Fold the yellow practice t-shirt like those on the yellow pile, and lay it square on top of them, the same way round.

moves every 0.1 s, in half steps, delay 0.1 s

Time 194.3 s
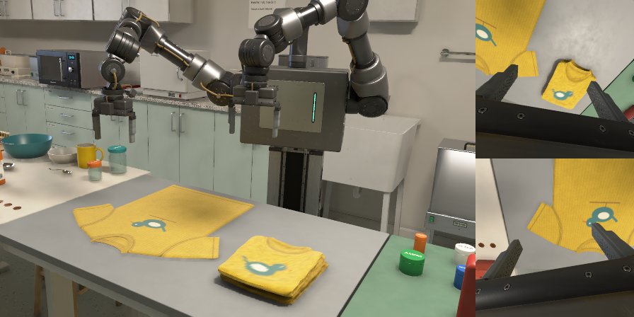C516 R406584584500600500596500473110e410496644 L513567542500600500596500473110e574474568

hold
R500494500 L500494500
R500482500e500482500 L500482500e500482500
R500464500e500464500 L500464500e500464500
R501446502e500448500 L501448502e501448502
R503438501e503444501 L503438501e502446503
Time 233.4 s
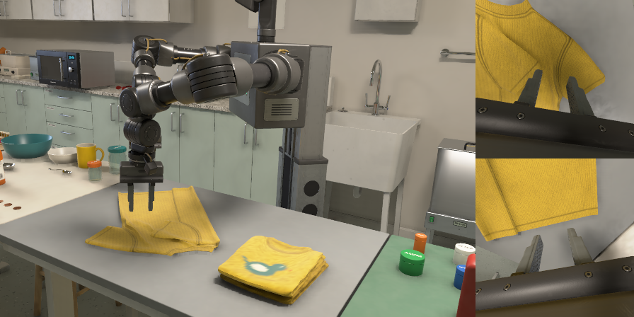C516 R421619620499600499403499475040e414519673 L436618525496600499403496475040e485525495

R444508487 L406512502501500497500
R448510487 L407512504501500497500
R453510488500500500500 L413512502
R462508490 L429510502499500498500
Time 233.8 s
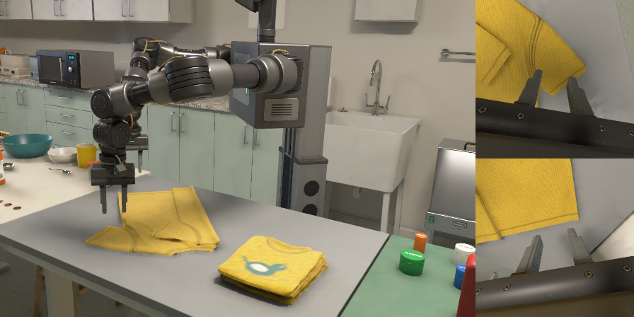C516 R410621618500600499403500475040e414520671 L418620525499600500403499475040e471528506

R473506493 L450508502
R486502496500500500500 L473504502
L491502501500500500500
hold
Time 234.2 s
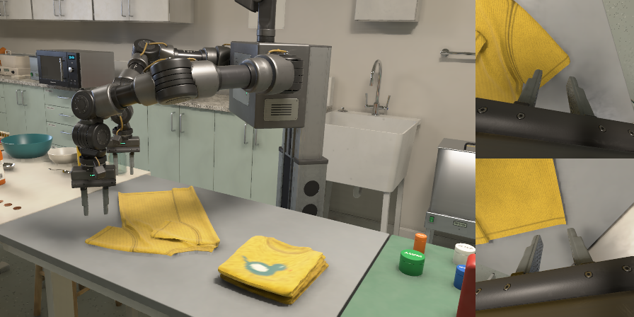C516 R404622616500600499403500475040e415522669 L407622526500600500403500475040e463530516

L502500499
R500500500
R500506500 L499504498
R500512500 L499512498
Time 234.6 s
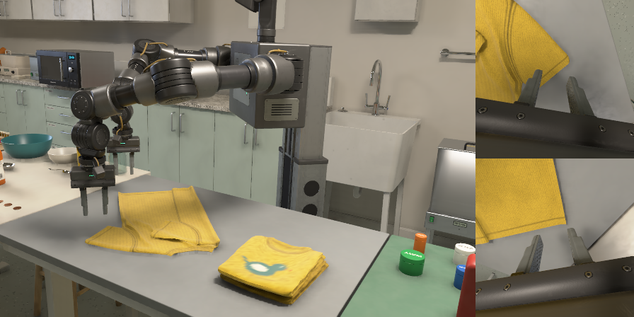C516 R404622616500600500403500475040e415522669 L407622526500600500403500475040e462530516

R500524500500500500497 L501524497
R500536500500500500497 L499536498
R500546500 L498546497500500500497
R499552498 L498552497
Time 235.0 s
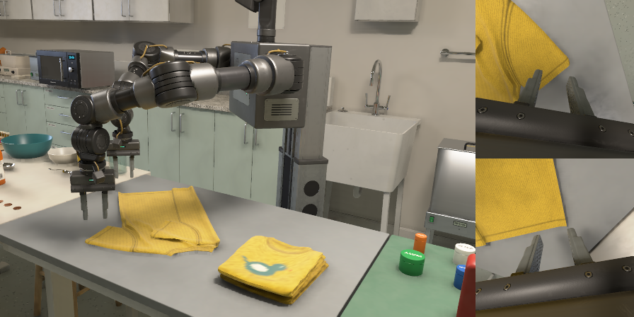C516 R404626616500600500403500475037e415525668 L407626525500600500403500475040e462532517

R497552499 L496552498
R498550501501500502500 L498550497498500501500
R498542501501500502497 L498542497498500501497
R502534499 L499534498
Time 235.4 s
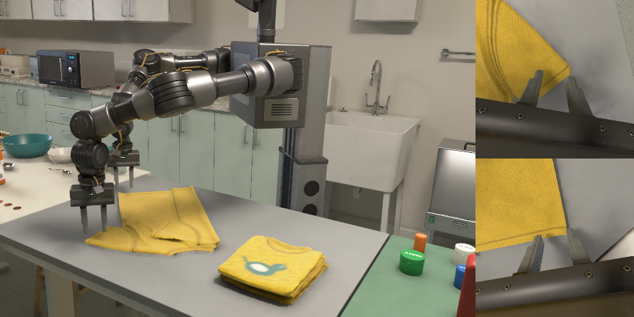C516 R404636616500600500403500475037e416532666 L406636525500600500403500475037e460539519

R500520500 L497520499
L500510500
R498502501
hold
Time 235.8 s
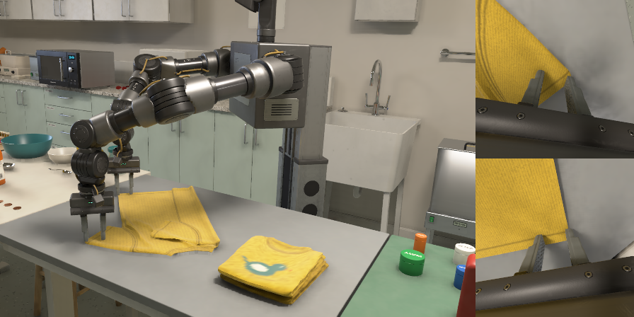C516 R404641616500600500403500475034e417536665 L406641524500600500403500475034e460542521

hold
hold
R500502500 L500502500
R500504500 L500504500
R500506500 L500506500
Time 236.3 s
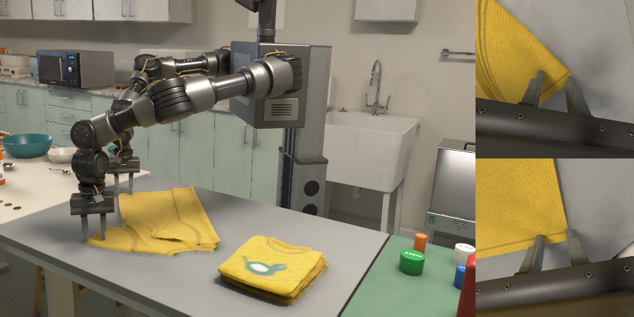C516 R404641616500600500403500475034e417536665 L406641524500600500403500475034e460542521

R500506500 L500506500
R502506499 L500508500
R502506499 L501508502
R500506500 L500510500
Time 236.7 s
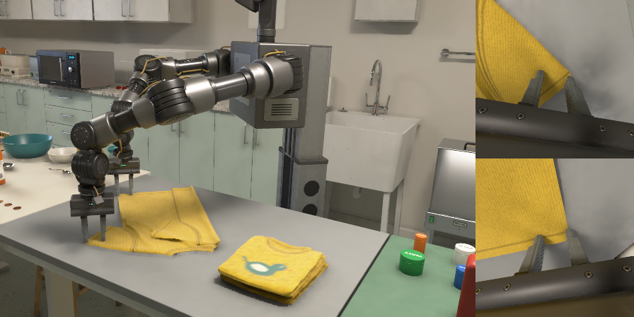C516 R404642616500600500403500475034e417536664 L406642524500600500403500475034e460543522

R500506500500500500495 L500508500500500500495
R503506501
R504506500500500500490 L503508501500500500490
R505506501500500500490
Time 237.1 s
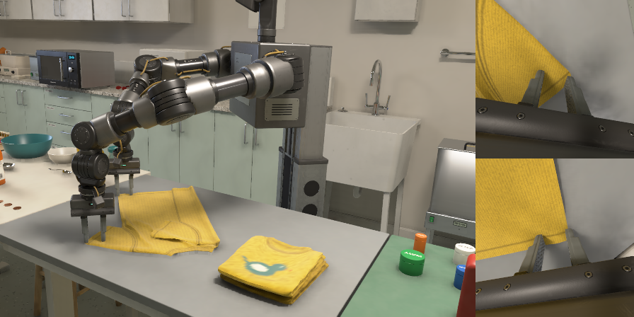C516 R404642616499600500403500475033e417537664 L406642524500600500403500475031e460543522

R504506502500500500497 L503508501500500500497
R505506501 L503508501
R505506501500500500495 L503506501500500500495
R506506503 L504506500
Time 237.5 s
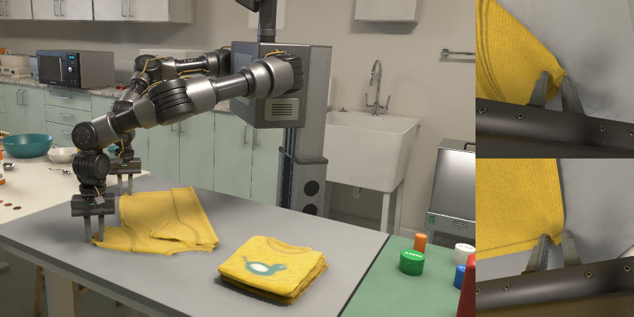C516 R405642616500600500403500475016e417536665 L406642525499600500403499475017e460543521

R505506501500500500496 L504508500502500499496
R508506502
R506506503499500498497 L503508501499500498496
R508506502 L503506501
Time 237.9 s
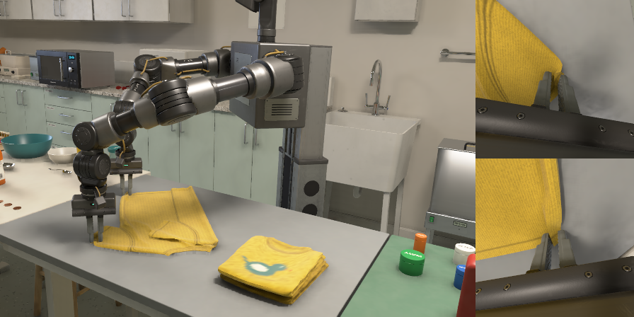C516 R406642616499600500403499475012e417536665 L407642525499600500403499475013e461543520

R505506501500500500497 L503506501500500500497
R505508501502500499500 L504508500
R505508501 L504508500
R505506501
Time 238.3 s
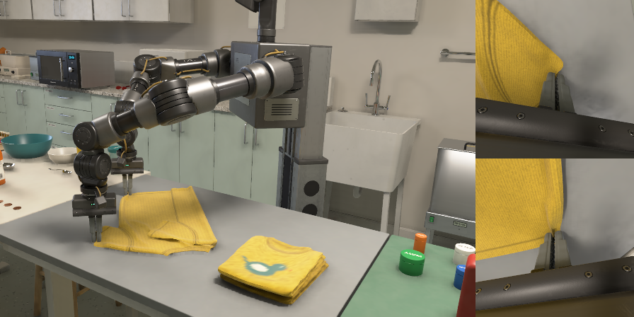C516 R407642617499600500403499475003e416536666 L407642525499600500403499474003e461543520

hold
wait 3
L503506501
hold
hold
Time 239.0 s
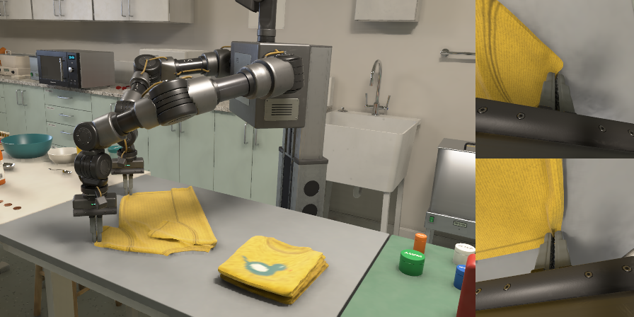C516 R407642617500600500403500475003e416536666 L407642525499600500403499475003e461543519

L502508499
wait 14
R503508501
hold
R503506501
hold
hold
hold
hold
hold
hold
hold
R501508502
hold
R501506502
hold
hold
hold
hold
hold
hold
hold
hold
R501508502
hold
R501506502
hold
hold
hold
hold
hold
hold
hold
R501508502
hold
hold
R503504501500500500500 L503498501
R504498502 L503486501
R504492502499500503500 L505466501
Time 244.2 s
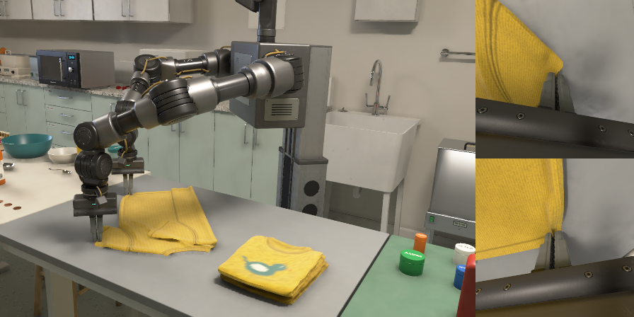C516 R407641617499600500403499475003e416536666 L408641525499600500403499475003e461543519

R504484502 L508450502498500501500
R506478503498500504500 L511440503
R506476503499500505500 L516438504498500504500
R509480504499500505500 L522440506
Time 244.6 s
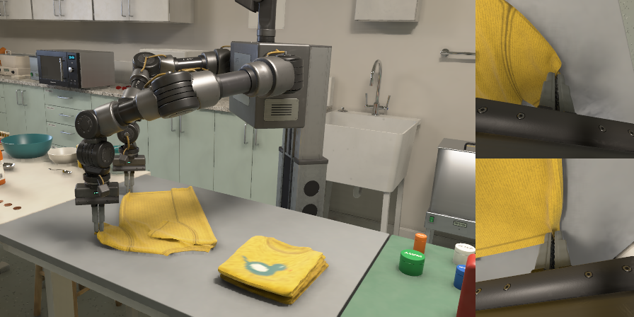C516 R408638617497600499403497475003e416534667 L409632525499600499403498475003e463538515

R511482503500500507500 L529442506499500505500
R511482503498500508500 L536446509499500505500
R513482502498500508500 L538448510499500505500
R514484504498500508500 L542454512499500505500
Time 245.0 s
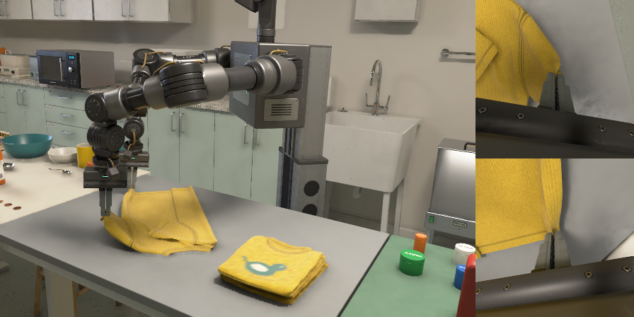C516 R410635618493600498404492475003e415531669 L415622526495600498403494475003e470531508

R514486504498500508500 L545456513499500505500
R515488505498500508500 L550462514499500505500e540470465
R516488504498500508500 L554466512499500505500e538456470
R519492505498500508500 L557472515500500507500
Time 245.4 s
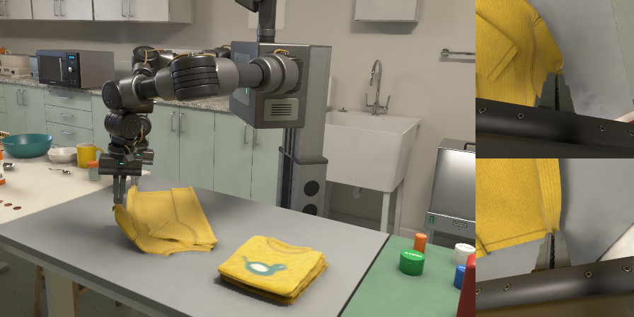C516 R413632618487599497404487475003e414528670 L423614529491600497404490475003e477526501

R519494505497500511500 L559476517500500507500
R519494505497500511500 L560482516499500505500
R519496505497500511500 L560488516499500505500
R517498506497500511500 L560496516498500508500
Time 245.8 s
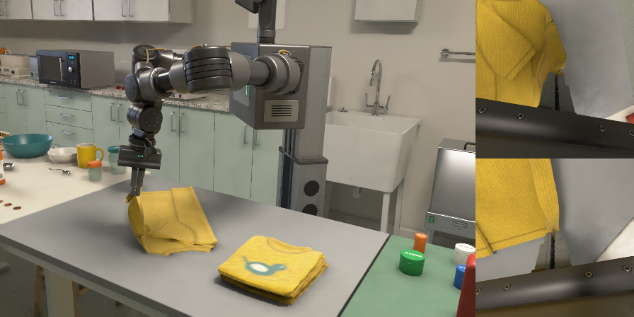C516 R416631619481598495405480475003e414528670 L434609532486599496404485475003e484521496

R517500506497500511500 L560500516498502508500e531490482
R516500504497500511500 L560506516498500508500e523484489
R518502503497500511500 L560508516498500508500e518488492
R519504505497500511500 L560516516498500508500
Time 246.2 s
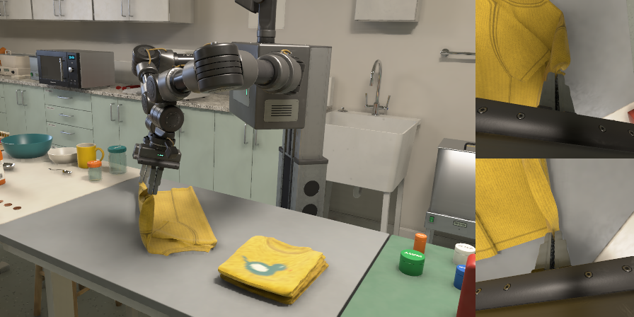C516 R419631620474596493407473476003e415527669 L446609535480598494405479475003e490519493

R517506506497500511500 L557520515498500508500
R516510504498500513500 L555528514500500507500
R515510505498500513500 L555534514498500508500
R514510504498500513500 L549538513498500508500
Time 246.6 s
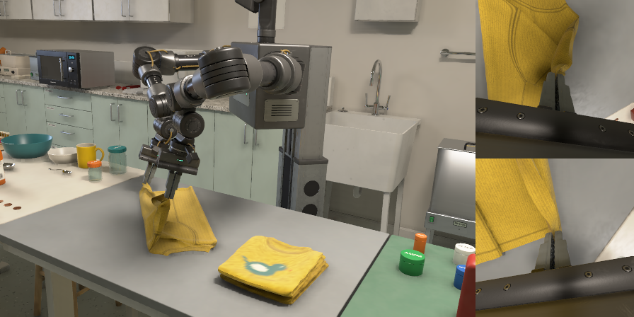C516 R423632621466594491409465476003e416529666 L456614537475597493407474475003e493522491

R514510504497500511500 L545542513498500508500
R512514505496500514500 L539546512498500508500
R511514503496500514500 L537550511497500511500
R508516502496500514500 L530556508497500511500
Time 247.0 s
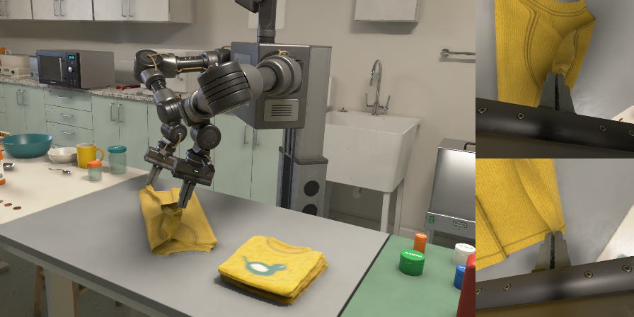C516 R425634622459590489412457477003e418532661 L465622540469595491408468476003e494530490

R505516501496500514500 L525558506497500511500
R505516501496500514500 L519558505499500510500
R505514501498500513500 L514554504499500510500
R503512501497500511500 L508544502498500508500
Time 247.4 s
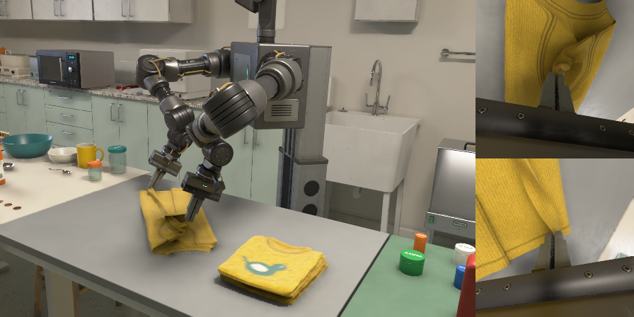C516 R426637622451586487416450478003e421536656 L469633541463592490411462476003e497542490

R500508500498500508500 L504532500
L501516502
hold
hold
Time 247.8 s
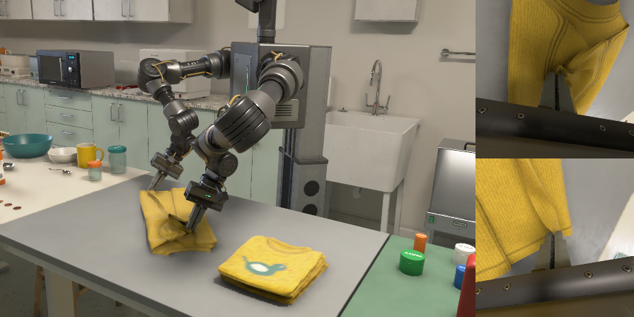C516 R426639622447584486419446479003e423539653 L470638541461591489412459477002e504549488

hold
L500500500499500503500
hold
L503500501500500500500
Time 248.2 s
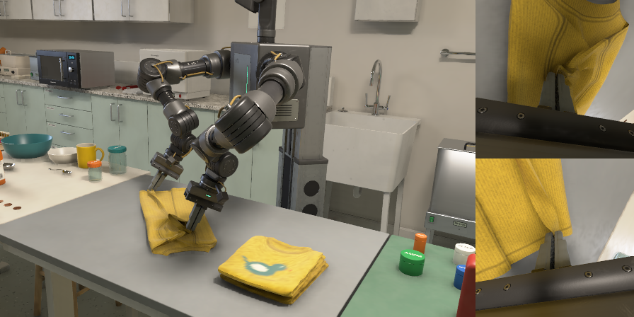C516 R426639622447584486419446479003e423539653 L470638541460591489412458477002e505549488

R503500501500500496500 L508498505501502495500
R505500501502500492505 L513496506504502491505
R506500503503500489500 L513496506506500490500
R508498502505500488509 L512498505504500491509
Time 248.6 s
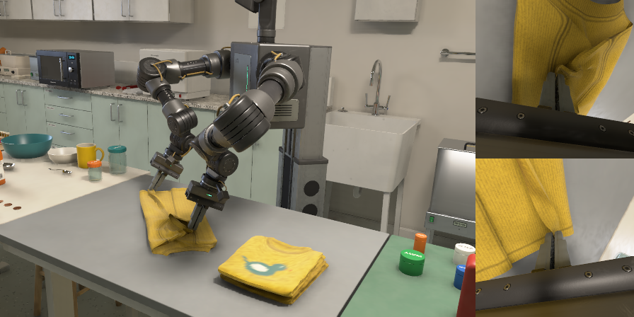C516 R427639622450586487417449478003e422538654 L471638542463592491410462477003e504549488

R511498503504500486500 L514500504503500489500
R513498502504500484506 L514500504503500489506
R514498504503500482500 L511498503503500489500
R513496506504500484505 L512500505502500487505
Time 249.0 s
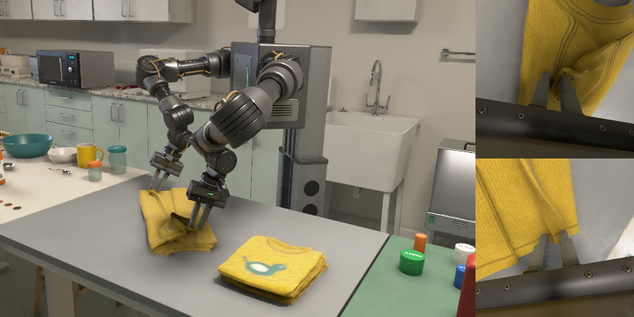C516 R429638622460591490412458477018e420536658 L474638542470595493408469476018e501547489

R516496504504500484500 L515498505502500487500
R516496504504500484500 L515498505504500486500
R518496503504500484500 L517498506503500485500
R519494505504500486500 L518496508504500484500
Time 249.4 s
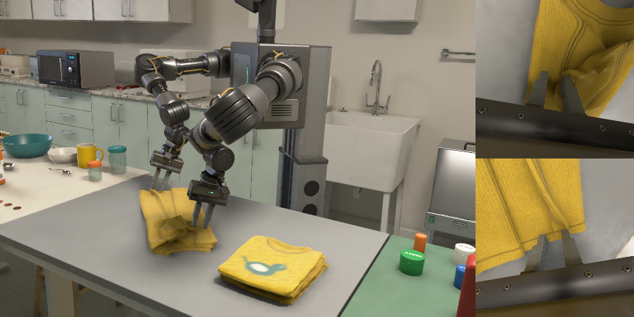C516 R432638623468594492409467476023e418535661 L477637543477597495406477476023e499545490

R520494507502500487500 L519496509504500484500
R523494507502500487503 L522494510504500484504
R525494506504500486500 L524494509504500484500
R525482506505500485506 L521484513504500479507
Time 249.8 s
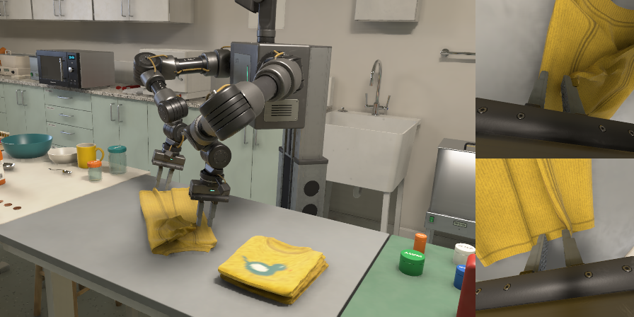C516 R437636624477597494406477475026e417534664 L481636545489599497404488475026e495543491

R523458507505500481500e492460514 L517464518508500470500e480486509
R519438505506500478503 L509446523507500465503e455446517
R512432505506500478500 L504438526509500467500e456436519
R500436500505500481500 L492440530506500475500
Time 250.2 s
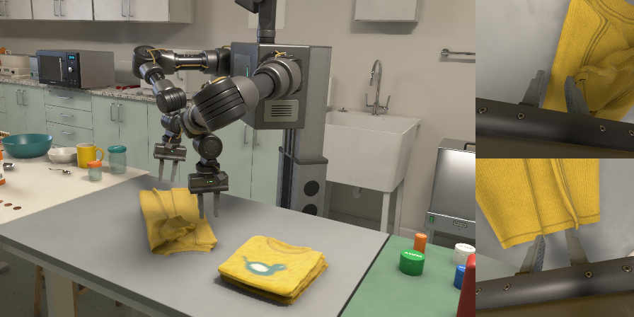C516 R440627625490599497404490475032e415525667 L483628549508600502404508475033e488535493

R485446497504500484500 L479446535504500484500
R474452492503500489503 L468452537502500492503
R470462492502500492500 L463462536e453460535
R471472494 L466472529e460458531
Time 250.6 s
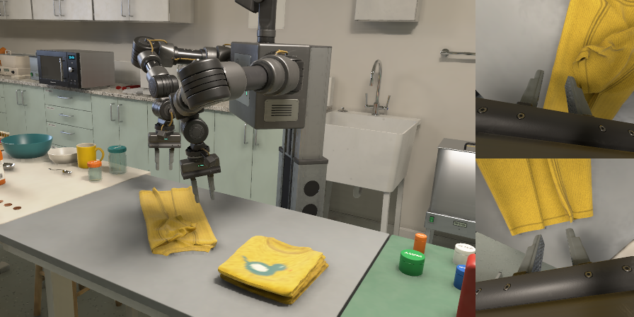C516 R437618625498600499403498474035e414519671 L479620555515599504404516475036e482529497

R478480494501500497500 L475480521e470464524
R486488496501500497500 L487488513e482476517
L494494506
R499500498
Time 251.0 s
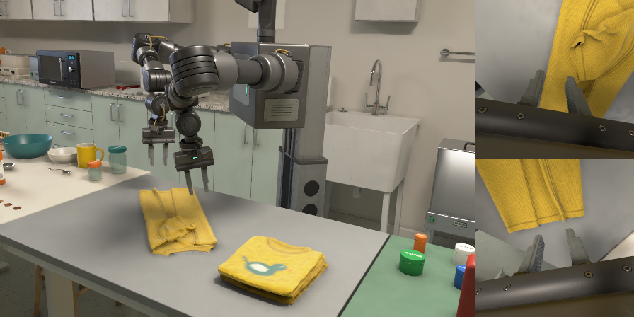C516 R433615624500600500403500474035e414516673 L475616559515599504404516475036e476522502

hold
hold
R496502500500500500497 L493502488
R490506499501500497500 L483504475500500500493
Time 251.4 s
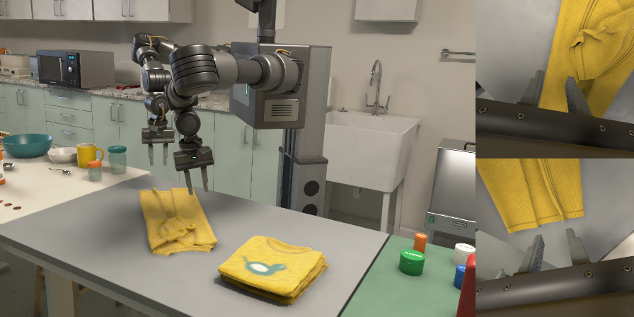C516 R433615624500600500403500475035e414516673 L475616558515599504404516475036e476521502

R484514496 L473512458499500503500
R478522494501500495489 L464518447499500505488
R475528494503500494500 L461526442497500506500
R475534494502502492494 L462530443497500506494
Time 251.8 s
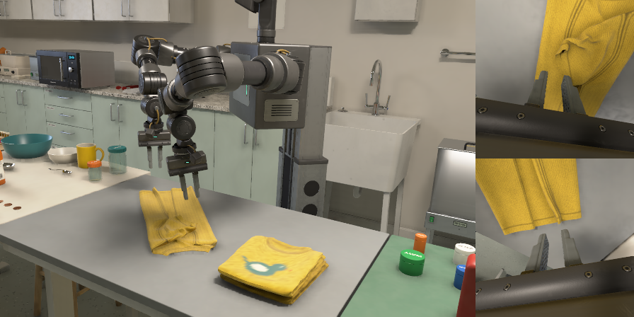C516 R430618623503600501403503475021e414518673 L469619550514599504404514475024e480522499

R480540493502502492500 L467536452497500506500
R481544495501500495497 L473540462497500506500
R485548495 L479544473499500505500
R486552496499500498500 L486550480500500504497
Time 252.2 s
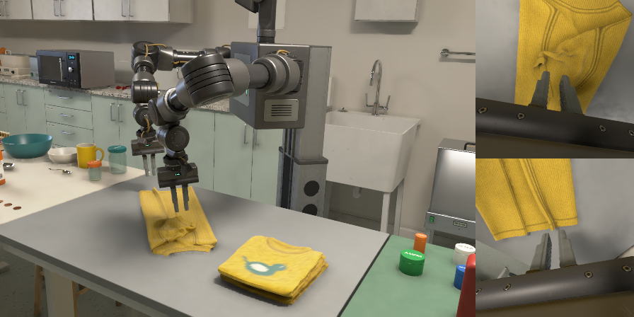C516 R426625622508600502404508475012e414524672 L463625542510599502404510475018e484526496

R489558497 L492556486
R491560496500500500497 L495558491e494532506
R494554497 L494550494
R497540499 L496538498
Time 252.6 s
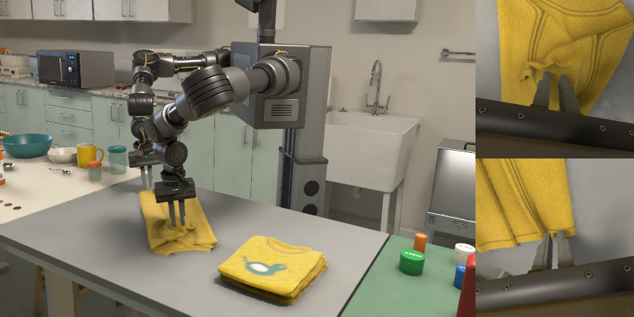C516 R424636621508600503404509475009e414532670 L462636539509600503404509475015e485533496

R497520499 L500520500
R500508500
L501500502
hold
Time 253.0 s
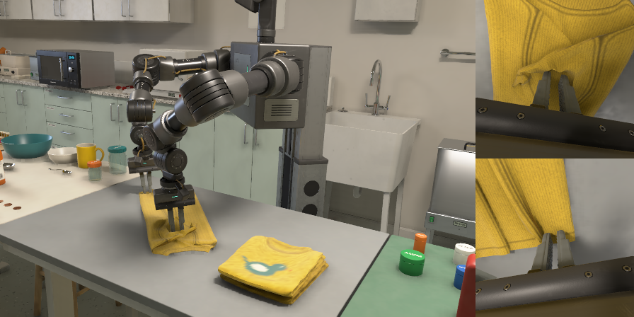C516 R424640621508600503404509475009e415536669 L461640539509600503404509475015e484535496

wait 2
R500502500 L500502500
hold
R501504502 L500504500
hold
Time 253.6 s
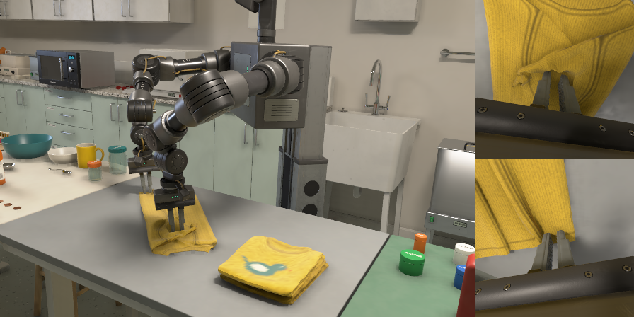C516 R424640621508600503404508475009e415536669 L461640539508600503404509475015e484536496

L501504502
R503502501500500500506 L503504501499500498506
L505502501
R505502501500500500510 L508502502500500500512
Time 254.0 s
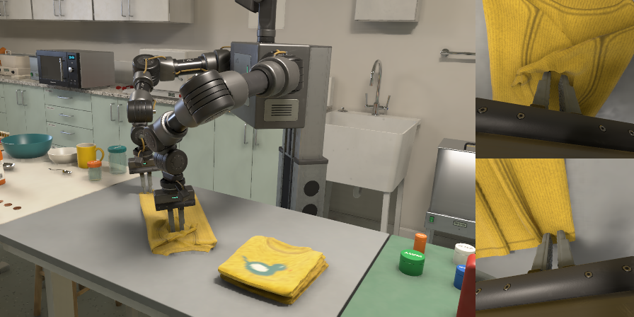C516 R424641621508600502404508475009e415536669 L461640539509600502404509475015e484536497

R505502501 L508502502
R505502501500500500505 L508502502500498500506
R505502501 L508502502
R506502503500500500505 L508502502500500500507
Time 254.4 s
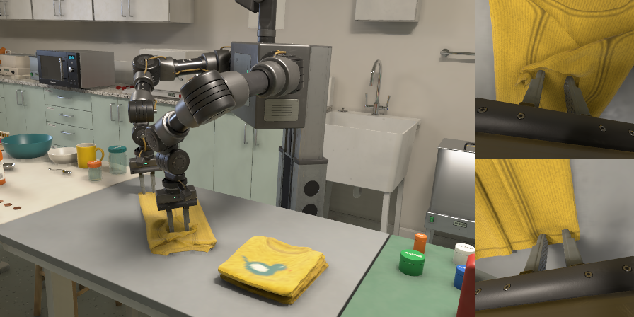C516 R425641621508600502404508475024e415536669 L463640539508600502404509475032e484536496

R506502503 L510502501
R506502503500500500505 L507502500500500500506
R507502500 L510502501
R505502501499502498505 L507500500501500497506
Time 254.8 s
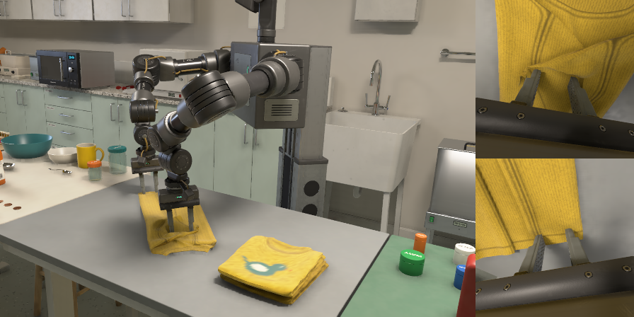C516 R426641621507600502404508475034e415536669 L464640540508600502404508475045e485536496

R507502500 L510502501
R505502501499500498505 L507502500499500498506
R508502502 L510502501
R506502503502500499505 L508502502500500500507
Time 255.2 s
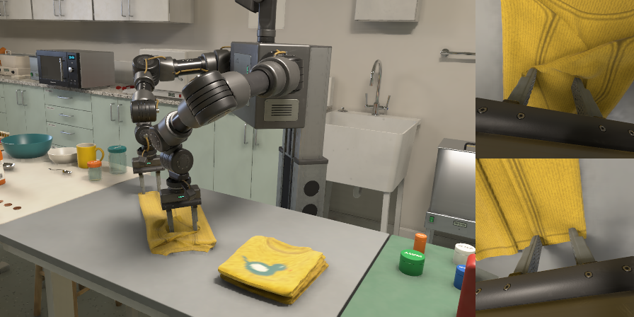C516 R427640622508600502403508475044e415536670 L466640540509600502404509475057e485536496

R508502502 L510502501
R507502500502500499504 L507502500502500499506
R508502502 L510502501
R505502501499500498505 L508502502499500498506
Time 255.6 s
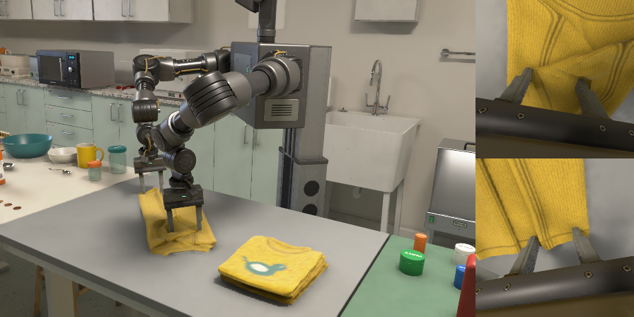C516 R428640622508600503403508475053e415536670 L467640541508600502404509475070e486537495

R506502503 L510502501
R505504501500500500505 L507502500499500498506
R508502502 L510502501
R507502500500500500505 L510502501502500499506
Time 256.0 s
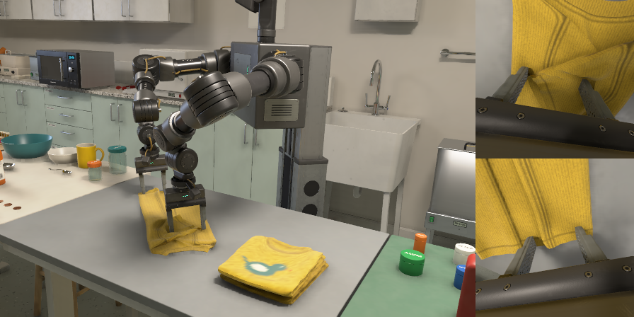C516 R429640622508600502403508475063e415536670 L469640541508600502404509475082e486537495

R508502502 L510502501
L507502500
hold
hold
